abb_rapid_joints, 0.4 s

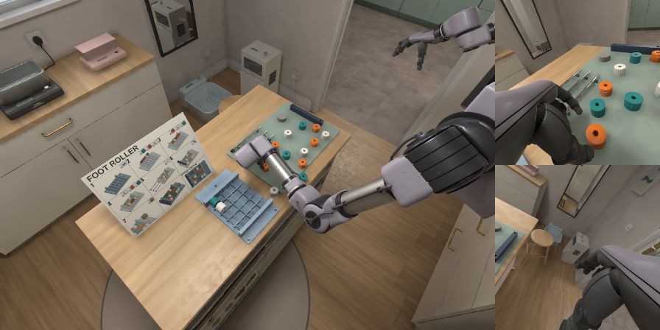R joints -30 114 127 40 -34 81, 487 -386 1201, 0 0 -100, 100 0 0, 96, tips 15 -12 123, 26 105 124, 5 106 125, -16 106 122, -40 102 103. L joints 13 16 82 45 -68 -13, 526 290 919, -14 -34 -93, -97 25 5, 33, tips 15 -13 125, 23 -80 126, 5 -43 74, -11 -41 66, -27 -38 59. Torso joints 781. Base. Camera -32 679 1837, 50 -29 -81, -50 -86 0
T_ROB_R: MoveAbsJ [-30.3,113.9,126.6,39.7,-33.5,81.0], vmax, fine, tool0;
T_ROB_R: g_MoveTo 96.0;
T_ROB_R: Set_thumb [15.0,-12.0,123.1];
T_ROB_R: Set_index [25.9,105.4,124.4];
T_ROB_R: Set_middle [5.0,106.3,125.3];
T_ROB_R: Set_ring [-16.1,106.2,121.7];
T_ROB_R: Set_little [-39.7,102.0,103.2];
T_ROB_L: MoveAbsJ [13.2,16.4,82.0,44.7,-67.9,-13.5], vmax, fine, tool0;
T_ROB_L: g_MoveTo 33.4;
T_ROB_L: Set_thumb [14.8,-13.1,124.6];
T_ROB_L: Set_index [23.4,-79.7,125.8];
T_ROB_L: Set_middle [5.0,-43.4,74.2];
T_ROB_L: Set_ring [-11.4,-40.6,65.5];
T_ROB_L: Set_little [-27.1,-37.9,59.3];
Set_torso [781.1];
Set_base [0.0,0.0,0.0];

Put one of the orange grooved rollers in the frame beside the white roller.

T_ROB_R: MoveAbsJ [-30.3,114.0,126.6,39.7,-33.5,81.0], vmax, fine, tool0;
T_ROB_L: MoveAbsJ [12.8,13.7,77.4,43.7,-64.1,-16.6], vmax, fine, tool0;
T_ROB_L: g_MoveTo 33.7;
T_ROB_L: Set_thumb [14.8,-13.2,124.6];
T_ROB_L: Set_index [23.6,-79.1,125.8];
T_ROB_L: Set_middle [5.0,-43.4,74.3];
T_ROB_L: Set_ring [-11.5,-40.4,65.1];
T_ROB_L: Set_little [-27.1,-37.8,59.3];
Set_base [0.0,0.1,0.0];
